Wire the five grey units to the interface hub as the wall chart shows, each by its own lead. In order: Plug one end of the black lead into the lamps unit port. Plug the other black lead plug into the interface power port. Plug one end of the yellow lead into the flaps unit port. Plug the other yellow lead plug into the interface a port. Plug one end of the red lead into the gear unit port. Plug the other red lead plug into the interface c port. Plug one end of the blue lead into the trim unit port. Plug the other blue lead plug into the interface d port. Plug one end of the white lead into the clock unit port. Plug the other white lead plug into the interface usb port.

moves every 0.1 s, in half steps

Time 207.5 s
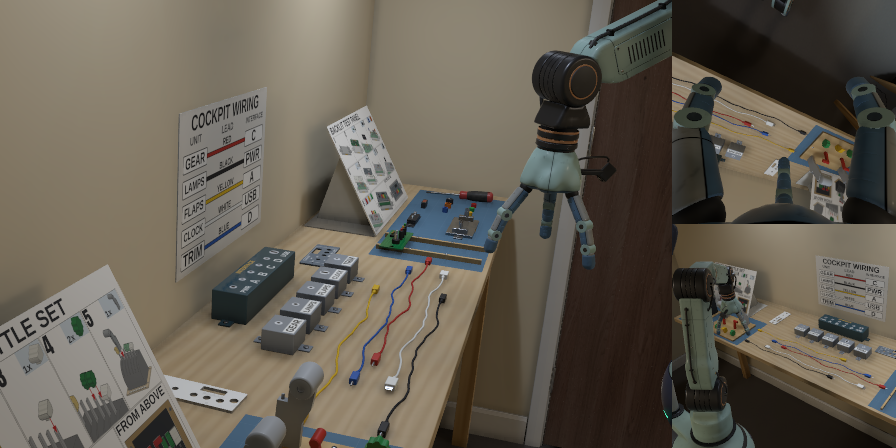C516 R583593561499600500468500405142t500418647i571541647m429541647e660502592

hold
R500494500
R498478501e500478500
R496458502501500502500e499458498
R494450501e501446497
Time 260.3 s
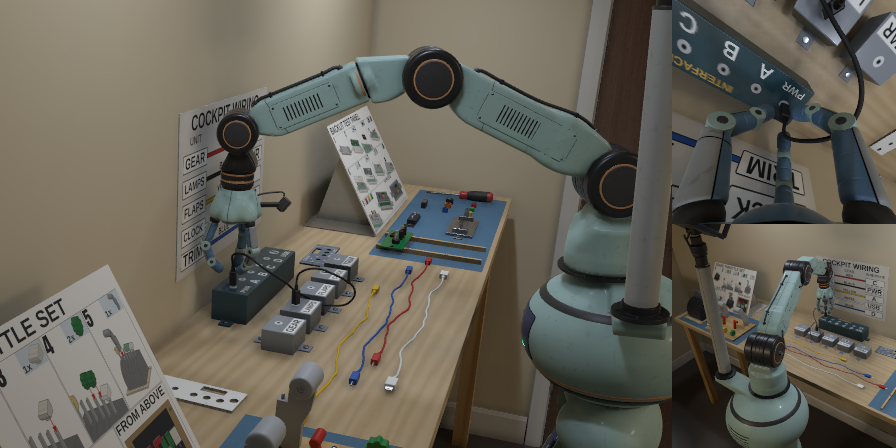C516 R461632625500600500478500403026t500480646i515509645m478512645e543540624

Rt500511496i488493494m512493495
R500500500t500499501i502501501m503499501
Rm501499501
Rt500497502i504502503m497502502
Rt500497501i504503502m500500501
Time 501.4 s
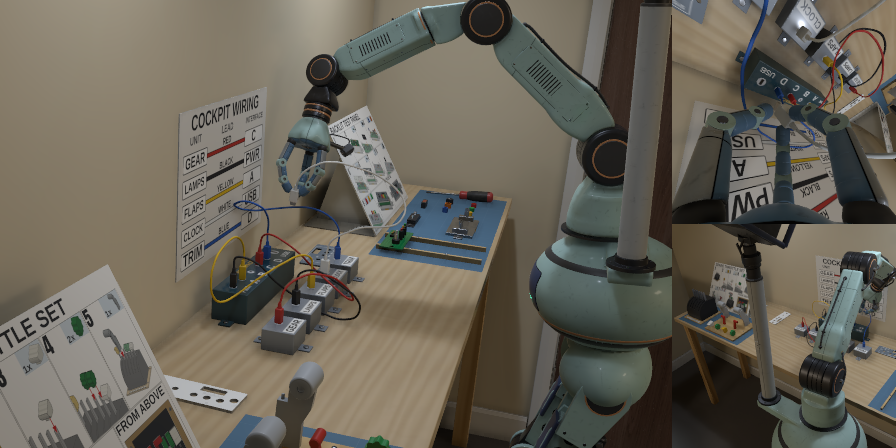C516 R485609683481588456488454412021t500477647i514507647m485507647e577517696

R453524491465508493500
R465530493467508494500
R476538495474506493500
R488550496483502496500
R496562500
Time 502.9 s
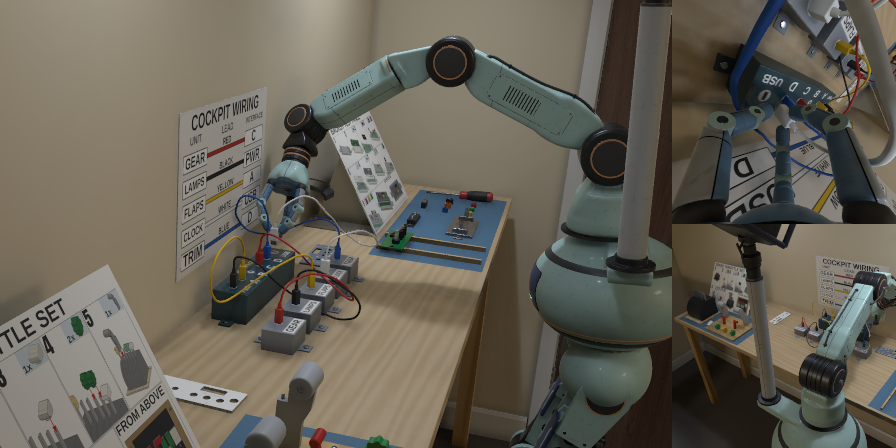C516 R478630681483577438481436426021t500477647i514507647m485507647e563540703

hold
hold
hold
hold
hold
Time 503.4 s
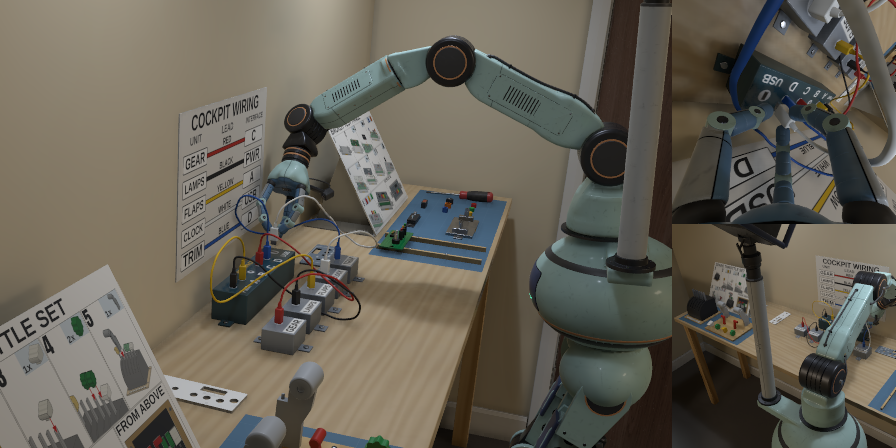C516 R478630681483577438481436426021t500477647i514507647m485507647e563540703

hold
hold
R504514509505500496500
R504526516508500493500
R501522513
R499512503501500497500
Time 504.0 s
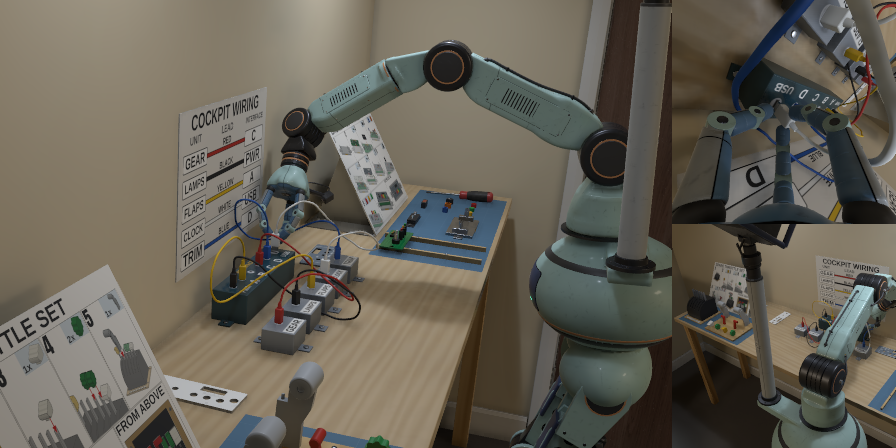C516 R478634683485579441479439424021t500477647i514507647m485507647e562542703

R497508497
R495508493
R497506497
R500506500
hold
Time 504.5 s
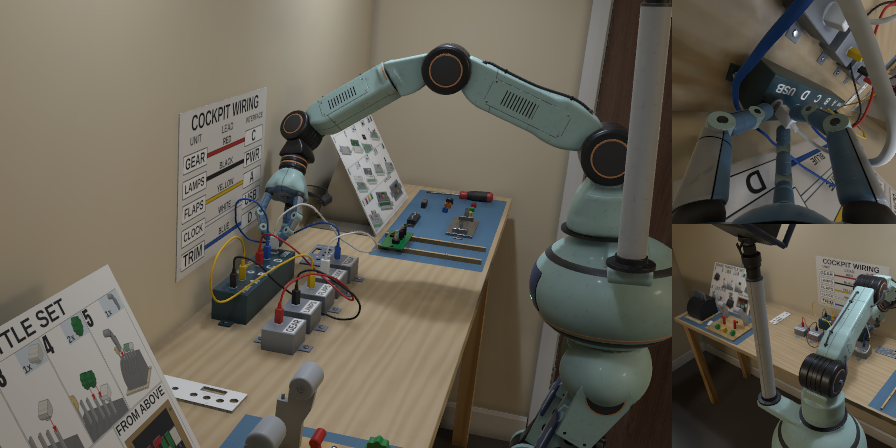C516 R478636682486579441479439424021t500477647i514508647m485508647e561544703

hold
hold
hold
R501502497516498496500
R501500497529498492500
R500498494533500491500
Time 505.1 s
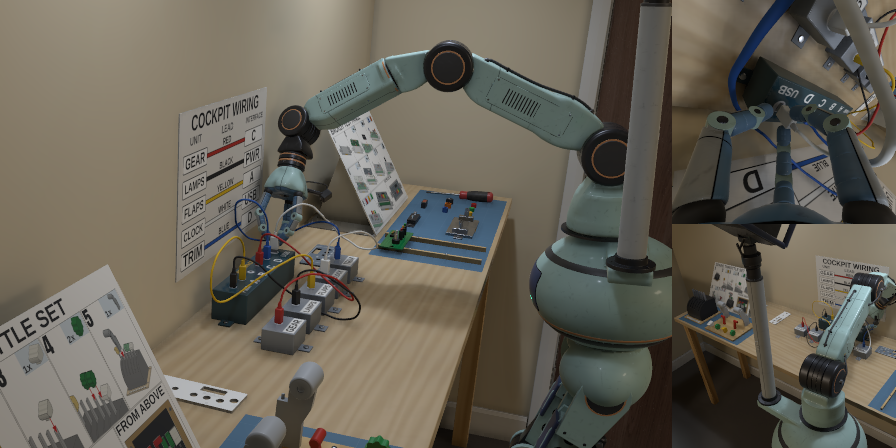C516 R478635682489587452478450416022t500477647i514508647m485508647e561542700

R498500494533500491500
R498500496535498490500
R498498496535498490500
R498498494535500490500
R500500494535500490500
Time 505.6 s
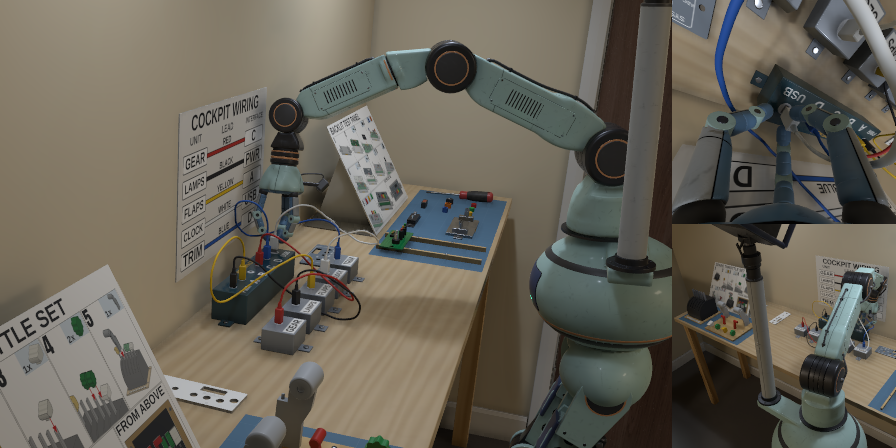C516 R478635682497598480475480405022t500477647i514508647m485508647e561542691

R500500494535500490500
R500500494535500490500
R498500494536498492500
R498500496531498492500
R499502498519500494500
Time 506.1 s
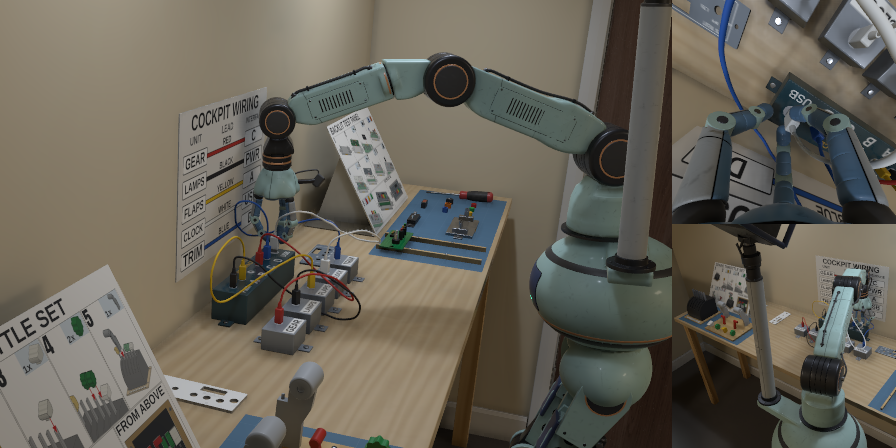C516 R478634682504600507475508403022t500477647i514508647m485508647e558547681

R500504500
R500506496
R500506494
hold
hold
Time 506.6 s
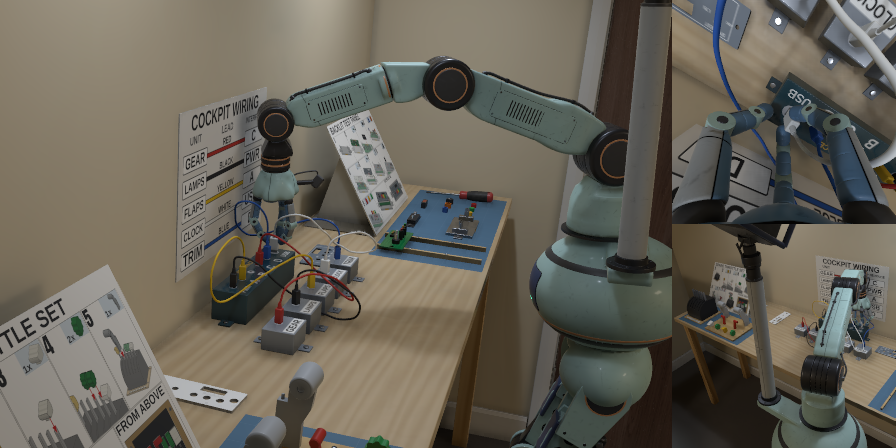C516 R477635681505599511475512404021t500477647i514507647m485508647e558549680

hold
Ri491496498m509496499
Ri484492491m516492491
hold
Ri485495491m515496491
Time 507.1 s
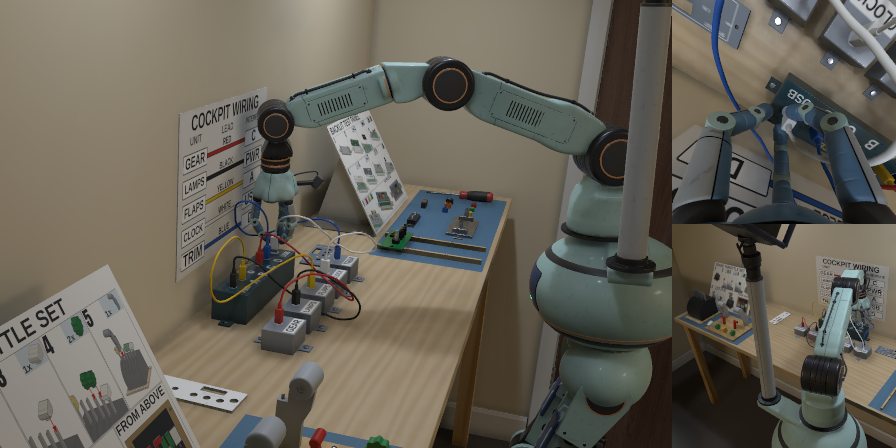C516 R477635681505599511475512404019t500477647i514502646m485503645e558549680

Ri485499493m515499493
hold
hold
R500500500502500499500
hold
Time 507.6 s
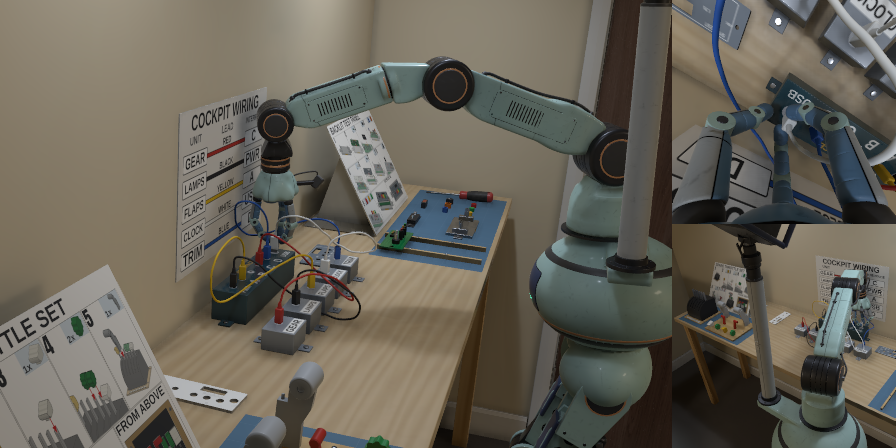C516 R477635681505599511475512404019t500477647i514503646m485504645e558549680

hold
hold
R501502502496500502500
R501502502494500502500
R501504502496500502500
